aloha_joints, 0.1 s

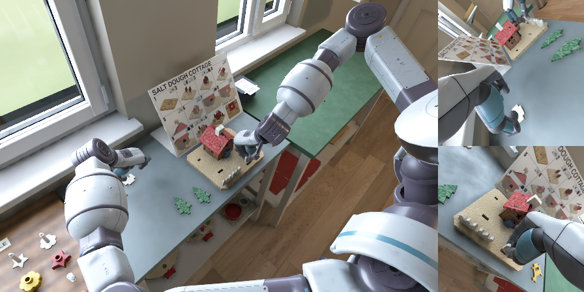R joints 138 33 -127 128 56 -74 97, 592 -92 63, -14 -22 -96, 99 3 -15, 2, tips 23 49 152, 29 72 153, 7 71 153. L joints 98 50 -70 77 105 -64 -75, 840 283 57, 23 2 -97, -2 100 1, 33, tips 24 -21 138, 24 -95 140, 8 -54 92. Torso joints 394. Base. Camera 226 533 926, 42 -50 -75, -72 -69 6
[1.703, 0.865, -1.219, 1.352, 1.837, -1.116, -1.317, 0.28, 0.024, -0.021, 0.138, 0.024, -0.095, 0.140, 0.008, -0.054, 0.092, 2.415, 0.573, -2.212, 2.235, 0.974, -1.287, 1.692, 0.02, 0.023, 0.049, 0.152, 0.029, 0.072, 0.153, 0.007, 0.071, 0.153, 0.394, 0.000, 0.000, 0.000]

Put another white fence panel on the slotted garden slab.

[1.709, 0.814, -1.221, 1.225, 1.860, -1.159, -1.285, 0.27, 0.024, -0.021, 0.138, 0.023, -0.095, 0.139, 0.008, -0.054, 0.092, 2.415, 0.575, -2.213, 2.236, 0.973, -1.286, 1.694, 0.00, 0.025, 0.068, 0.144, 0.029, 0.060, 0.149, 0.007, 0.063, 0.149, 0.394, 0.000, 0.000, 0.000]
